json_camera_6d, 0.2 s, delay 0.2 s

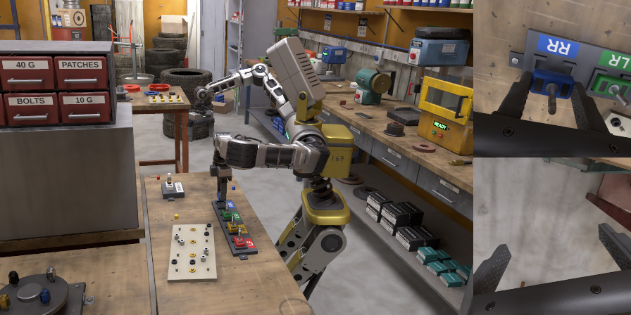R -169 -99 1958, -4 93 36, -76 21 -62, 110. L -56 135 1551, -4 93 36, 25 36 -90, 49. Base. Camera 757, 4 -93 -36
{"right": {"position": [-0.169, -0.099, 1.958], "rotation": [0.652, 0.297, -0.698, -0.757, 0.209, -0.619], "gripper": 0.110}, "left": {"position": [-0.056, 0.135, 1.551], "rotation": [0.968, -0.057, 0.243, 0.247, 0.361, -0.899], "gripper": 0.049}, "base": [0.000, 0.000, 0.000]}

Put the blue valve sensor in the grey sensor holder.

{"right": {"position": [-0.170, -0.099, 1.958], "rotation": [0.652, 0.298, -0.697, -0.757, 0.209, -0.619], "gripper": 0.110}, "left": {"position": [-0.057, 0.139, 1.552], "rotation": [0.968, -0.090, 0.233, 0.250, 0.377, -0.892], "gripper": 0.039}, "base": [0.000, 0.000, 0.000]}
